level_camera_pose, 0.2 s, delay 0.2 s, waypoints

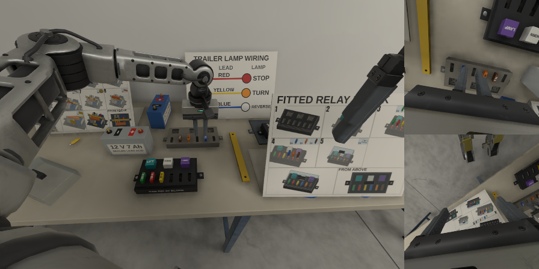R 231 122 117, 0 100 0, -94 0 35, 110. L -6 361 405, 0 100 -1, -100 0 -4, 19. Base. Camera 448, 0 68 73, 100 0 0
R558530279500600500406500535110 L499590351500600499400500496019 B500500500

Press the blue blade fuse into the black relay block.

L503596358500600500400500496019
